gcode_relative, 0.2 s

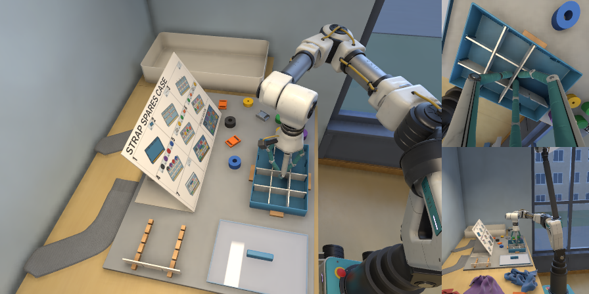R 391 -194 46, 1 2 -100, -2 -100 -2, 13, tips 0 -14 199, 10 7 199, -10 7 199. Base. Camera 464 324 816, 14 -60 -79, -98 -18 -3

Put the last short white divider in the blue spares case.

G91 G1 X3.0 Y4.0 Z19.9 A0.0 B0.0 C0.0 S19.1
M100 (index) 1.7 0.4 -0.2
